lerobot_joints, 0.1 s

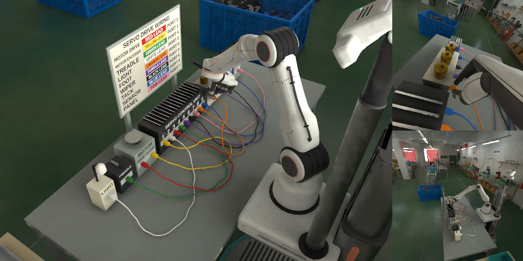R joints 27 27 106 -70 41 114, 600 -380 87, 28 -4 -96, -15 -99 -1, 4, tips 18 50 175, 24 86 178, 9 65 89, -15 61 80, -31 59 72. Torso joints 516. Base. Camera -64 811 1095, 40 -62 -67, -84 -53 -1
{"j1.pos": 26.8, "j2.pos": 26.8, "j3.pos": 106.0, "j4.pos": -70.1, "j5.pos": 40.8, "j6.pos": 113.7, "grip.pos": 3, "thumb_x.pos": 18.0, "thumb_y.pos": 50.3, "thumb_z.pos": 175.5, "index_x.pos": 24.0, "index_y.pos": 86.2, "index_z.pos": 178.4, "middle_x.pos": 8.9, "middle_y.pos": 64.5, "middle_z.pos": 89.1, "ring_x.pos": -14.7, "ring_y.pos": 60.9, "ring_z.pos": 79.5, "little_x.pos": -30.9, "little_y.pos": 59.4, "little_z.pos": 72.3, "t1.pos": 515.5, "forward.pos": 0.0, "left.pos": 0.0, "turn_left.pos": 0.0}

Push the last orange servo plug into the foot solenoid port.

{"j1.pos": 26.9, "j2.pos": 21.8, "j3.pos": 108.6, "j4.pos": -67.5, "j5.pos": 42.2, "j6.pos": 109.5, "grip.pos": 13, "thumb_x.pos": 20.1, "thumb_y.pos": 37.2, "thumb_z.pos": 176.0, "index_x.pos": 22.4, "index_y.pos": 96.9, "index_z.pos": 178.0, "middle_x.pos": 8.9, "middle_y.pos": 62.5, "middle_z.pos": 94.1, "ring_x.pos": -14.7, "ring_y.pos": 58.9, "ring_z.pos": 85.0, "little_x.pos": -30.4, "little_y.pos": 57.4, "little_z.pos": 76.8, "t1.pos": 515.6, "forward.pos": -0.2, "left.pos": -0.1, "turn_left.pos": 0.0}
